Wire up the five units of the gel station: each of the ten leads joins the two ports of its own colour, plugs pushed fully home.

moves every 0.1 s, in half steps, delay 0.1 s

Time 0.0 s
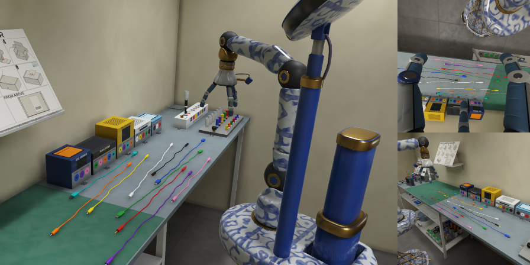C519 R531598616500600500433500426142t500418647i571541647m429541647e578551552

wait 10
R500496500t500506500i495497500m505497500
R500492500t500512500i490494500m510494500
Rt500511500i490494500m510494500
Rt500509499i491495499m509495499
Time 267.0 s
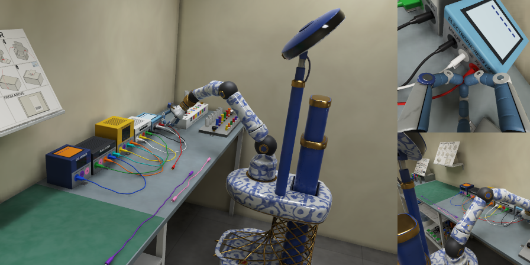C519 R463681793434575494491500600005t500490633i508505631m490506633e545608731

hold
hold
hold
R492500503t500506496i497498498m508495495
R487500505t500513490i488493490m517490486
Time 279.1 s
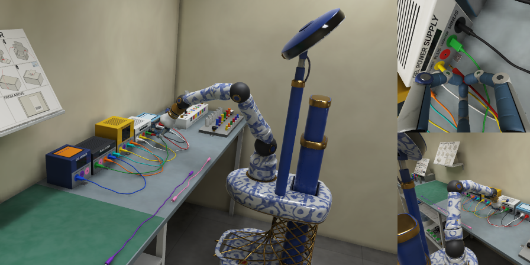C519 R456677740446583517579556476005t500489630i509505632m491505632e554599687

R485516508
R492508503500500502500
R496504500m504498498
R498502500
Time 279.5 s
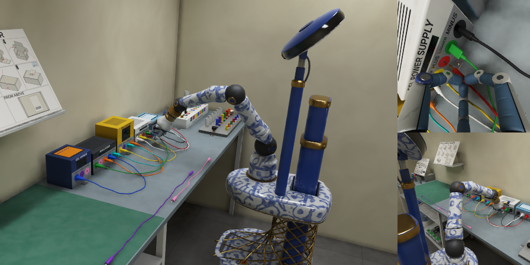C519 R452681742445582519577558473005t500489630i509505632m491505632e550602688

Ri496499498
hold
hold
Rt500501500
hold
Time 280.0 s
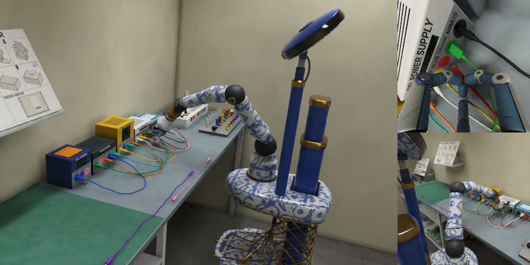C519 R451682742445582519577558473005t500489630i509505633m491504633e549602688

hold
Ri496498497
hold
hold
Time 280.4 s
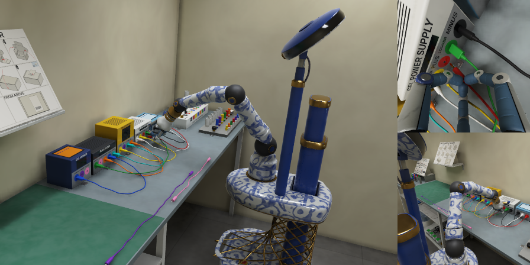C519 R451682742445582519577558473004t500490630i509505633m491504633e549602688

hold
hold
hold
Rt500500501i497499498
hold
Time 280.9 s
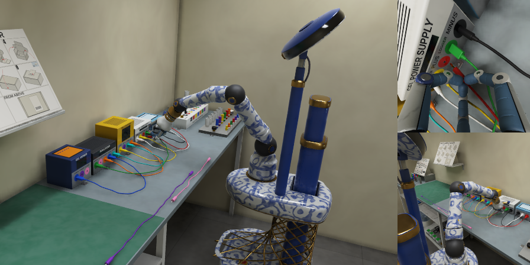C519 R451682742445582519577558473004t500490630i509504633m491504633e549602688

hold
hold
hold
R496498502501494506500
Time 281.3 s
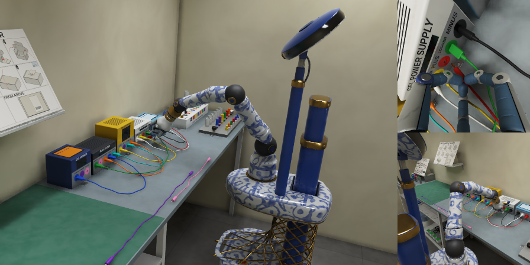C519 R451682742445582519577558473005t500489631i509504633m491504633e549602688

R494496501503492510500
R496496502503494508500
R496496500503494506500
R494498501
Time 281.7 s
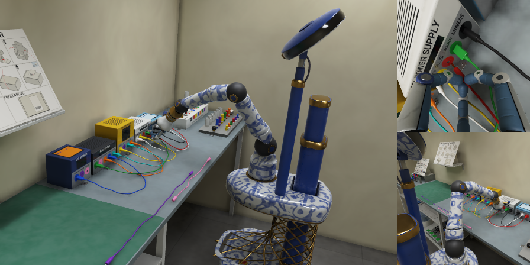C519 R450681742440578518575563478005t500489631i509504633m491504633e551600691

R492500503
R492500503
R494500503
R496500503
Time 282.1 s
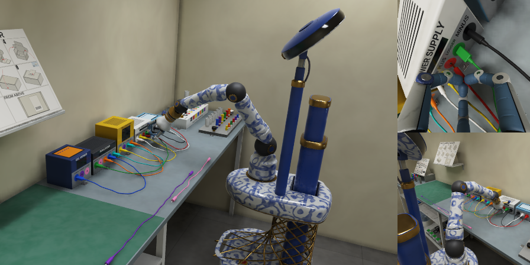C519 R449681743439577517574564479005t500489631i509505633m491504633e550600692

R496500502i496498498
Rt500501500
Rm505498497
hold
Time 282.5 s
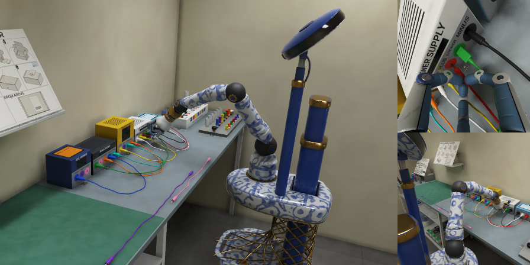C519 R449681743439577517574564479005t500490631i509505632m491504633e550600692

hold
R500500500
R502500498
R508500497i495497497
R512500497
R510498497
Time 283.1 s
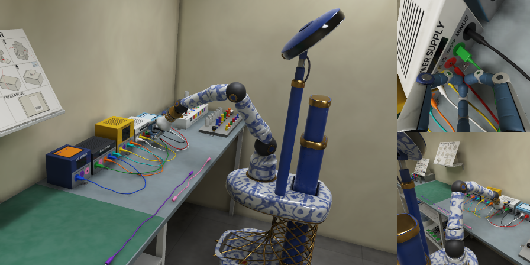C519 R449681742439577517574564479004t500490631i509504633m491504633e551600692

R506498497
R504500498
hold
hold
